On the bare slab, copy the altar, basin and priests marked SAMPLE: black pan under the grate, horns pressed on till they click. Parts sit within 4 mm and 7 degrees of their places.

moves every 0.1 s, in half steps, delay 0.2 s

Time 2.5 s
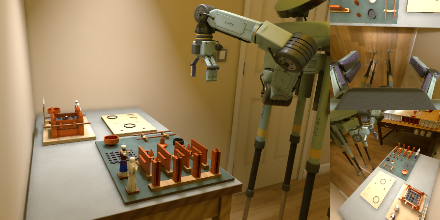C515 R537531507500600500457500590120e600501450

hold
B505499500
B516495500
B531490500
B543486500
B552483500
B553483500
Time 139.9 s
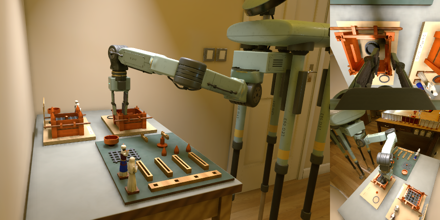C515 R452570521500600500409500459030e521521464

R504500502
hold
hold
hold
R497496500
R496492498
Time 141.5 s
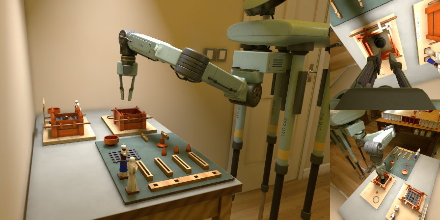C515 R459555529494600497400494501020e522514466

R542514548486578505500
R542516548484578504500
R539522545484574504500
R538536544484568504500
R526556531489548502500
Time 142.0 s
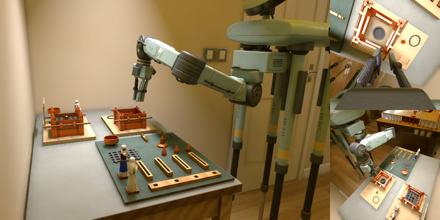C515 R471559542483598492428493569020e519517467

R513568517493526501500
R507560507497512500500
R503540503
R501520499
hold
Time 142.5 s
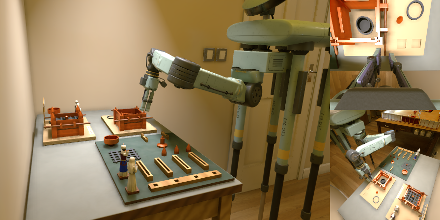C515 R476573550478597490460500592020e516522469

R499500499500500500500
hold
R500502500
R497510500
R496520498
R496522498
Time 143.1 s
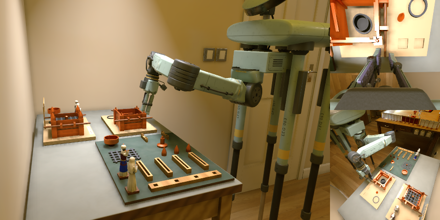C515 R477576550478597491461500592020e516523469

R496518498
hold
hold
R500500500500500500480
hold
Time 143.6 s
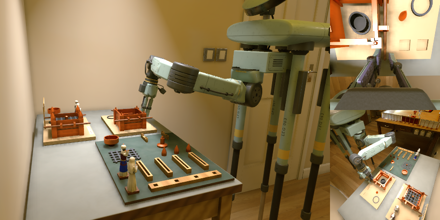C515 R475580549478597491461500592020e515525469

hold
hold
hold
hold
hold
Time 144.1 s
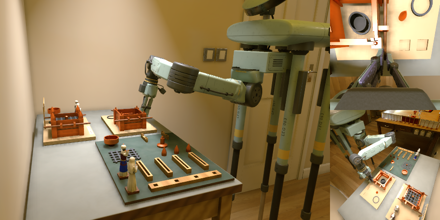C515 R475580549478597490461500592006e515525469

hold
hold
hold
R507502502
R513502505
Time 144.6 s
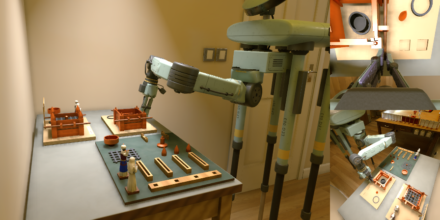C515 R475580549478597491461500592005e515525469

R517504506
R519506509
R522506509
R522506509
R521506508
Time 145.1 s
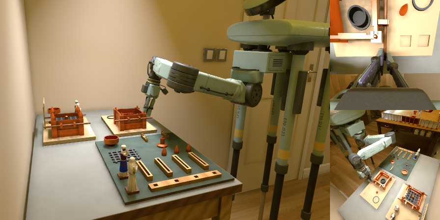C515 R479581551478597490461500592005e515525469

R522506509
R528506512
R532504514
R533506515
R532504514e494510505
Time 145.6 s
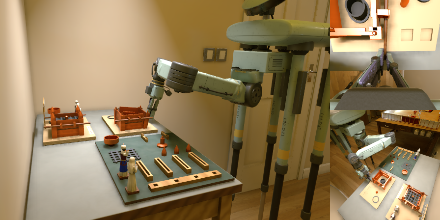C515 R483583552476597490460500592006e515525470

R533500515505500490500
R538494517506500483500
R540488520508500479500
R542484521509500478500
R542482521509500478500
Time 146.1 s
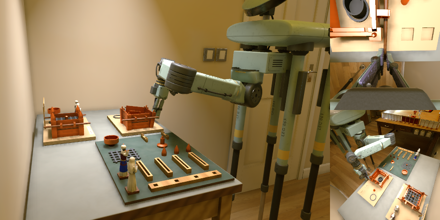C515 R490583555481598492460500592005e513526471

R539480521511500479500
R532478517508500482500
R519476509503500489500
R511474506
R507476505
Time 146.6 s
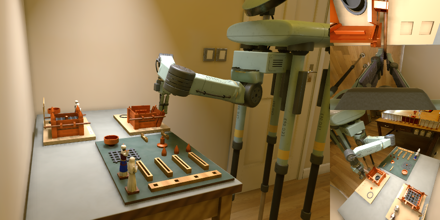C515 R499578560497600499460500592005e513528472

R504484502
hold
hold
hold
R497502503499496501500
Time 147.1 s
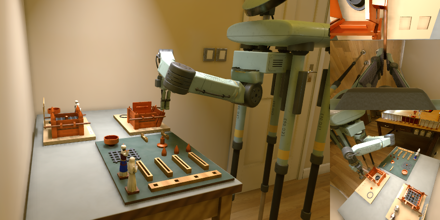C515 R501573561500600500460500592005e512526473

R496504504497494500500
R496506504496494501500
R494506503496494501500
R496508504496494501500
R496508504496494501500
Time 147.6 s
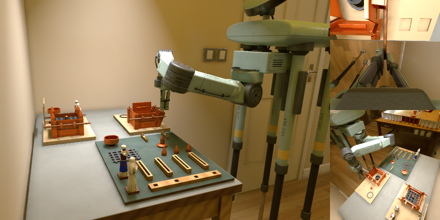C515 R500574562500600498457502590005e512526474

R496508504496494501500
R494508503496494501500
R494508503496494501500
R496508504497494503500
R497508503497496503500
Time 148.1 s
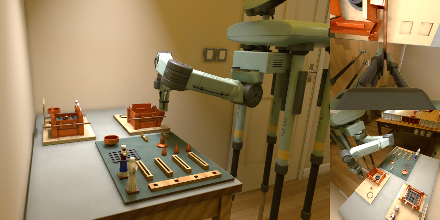C515 R498576563500600494452505588005e510524477

R497508503496496501500
hold
R499502501
hold
hold
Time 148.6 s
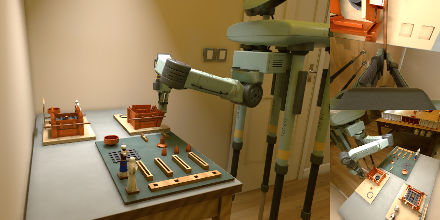C515 R498578563499600491448508585005e509524480

hold
R500502497499500501500
hold
R502504496498500504500
R503504497
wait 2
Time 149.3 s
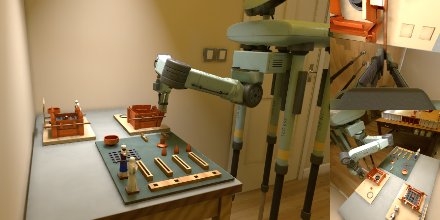C515 R498579563497599490448507585005e509523479

hold
R499502499
R499504499
R499504499
R499504499
R499504499
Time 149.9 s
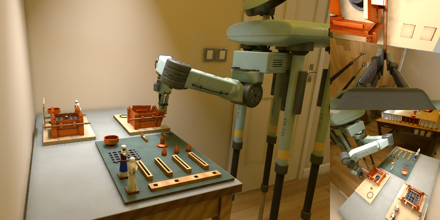C515 R498580562497599490448507585005e509523479

R497504500
R497504500
hold
R499502499
R499502499
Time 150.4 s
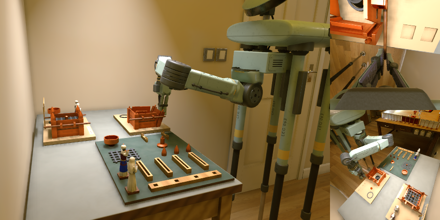C515 R497581562497599490448507585005e509524479

R499502499
hold
hold
R499500501
R500500503
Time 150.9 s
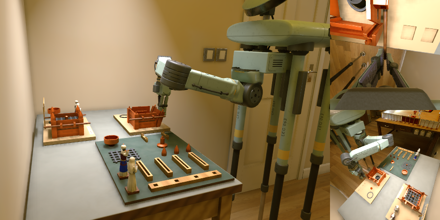C515 R497581562497599490448507585005e509524479

R500500503
R500500503
R498500504
hold
hold
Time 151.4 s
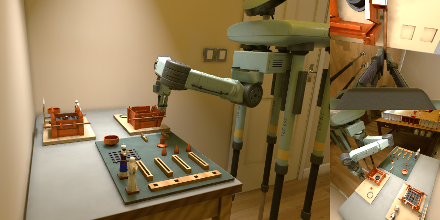C515 R497581563497599490448507585005e509524479

hold
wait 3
R499500499500502500500
hold
hold
R497500500
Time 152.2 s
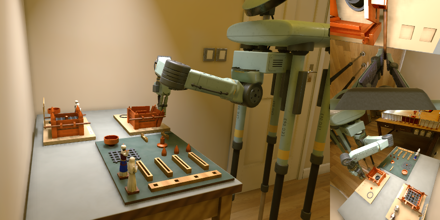C515 R497581563497599490449507586005e509524479

hold
hold
hold
R499502499
R499506499
R499506499501500499500
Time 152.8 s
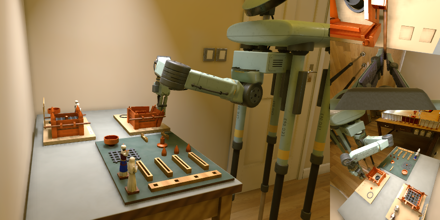C515 R496581563497599490449507586005e509524479

R500504500
R500502500
R499502499500500497500
hold
R497502500500500497500
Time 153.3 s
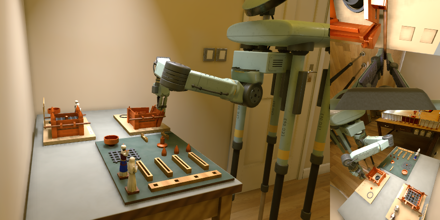C515 R496583562497599490449507586005e509525479

R497502500
R499502499501500499500
hold
hold
R500502500
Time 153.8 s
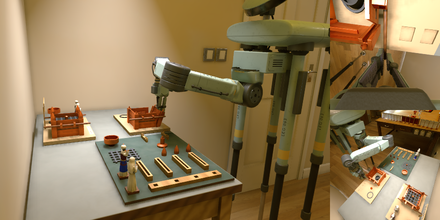C515 R495583562499600491449508586005e509526479

R503502500
R504502502
R504502502
R504502502
R506504503
R506504503
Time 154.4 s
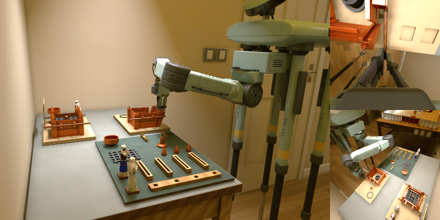C515 R496583562499600491449507586005e509526479

R506504503500498500500
hold
hold
hold
R500500500
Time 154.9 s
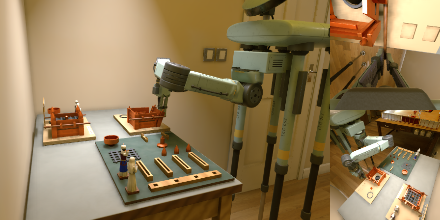C515 R497584563499600491449507586005e509526479

R501502501499500501500
R503504503
R504504502500500503500
R504504502500500503500
R506504503
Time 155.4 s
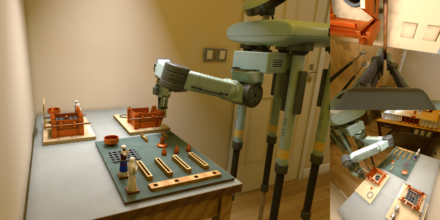C515 R497584563498599490449508585005e509526480

R507502505
R507502505
R507502505
R507504505499500501500
R504504507
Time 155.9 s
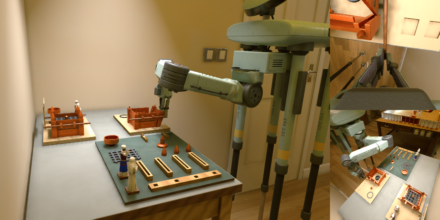C515 R499585564497599490449507585005e508526480

R504502510
R502500511500504500500
R502498511501506499500
R503498509501506499500
R503498506501506499500
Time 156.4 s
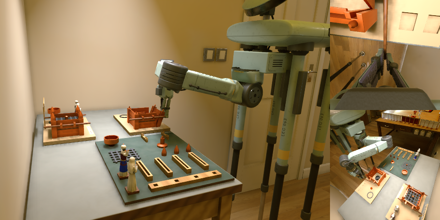C515 R500586567496599489450507586005e507526483

hold
R500498500500502500500
hold
R500500500
hold
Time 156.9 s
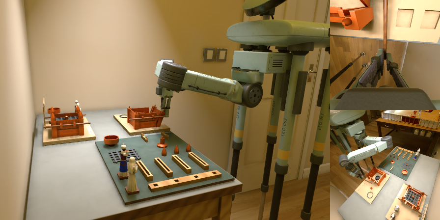C515 R501585568497599490453507588005e507526483

hold
R500486500
R500470500
R500456500
R500446497
R500426489
R502410473502502496500
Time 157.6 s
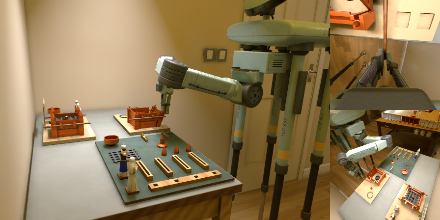C515 R501579568497599491453507588005e507523483

R505424438506502492500
R508446403508502488500e563486403
R509472386508502488500e576496394
R509486380509502486500e592498393
R509494377509504486500e596512400
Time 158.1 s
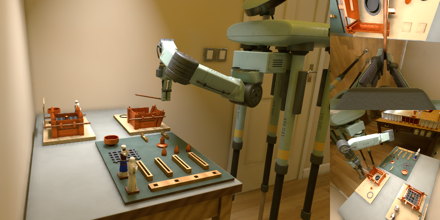C515 R502560555501600495455505589005e517517471

R509496377509504486500e601506415
R512500377509502486500e606506423
R510510382509502486500e603504437
R508540403508502488500e588506454
R506568429506502492500e563514468
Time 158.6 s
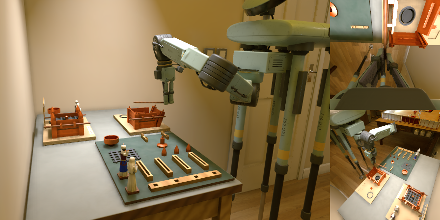C515 R505558523513599504457502590005e543519446

R503584459502502496500e535526479
R502582479
R502566493
R499544499
R500520500
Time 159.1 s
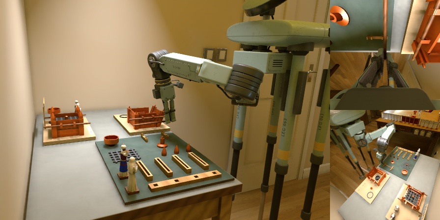C515 R506575506520598509459500591005e558524437

hold
R500500500
hold
hold
R500506500501500501500
R500510500500500503500
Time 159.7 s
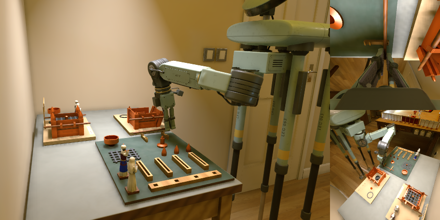C515 R506581505519598508459500591005e558527436

R500512500
R500510500499500501500
R500510500499500501500
R500508500
R500506500
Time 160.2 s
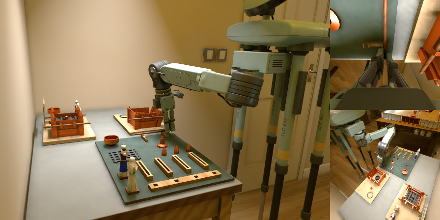C515 R506583505518598508459500591005e558529436

hold
hold
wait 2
R501500499500500500512
hold
hold
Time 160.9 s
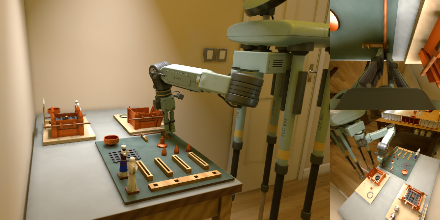C515 R506584505517598508459500591005e558529436

hold
hold
hold
R499492501
R499480501
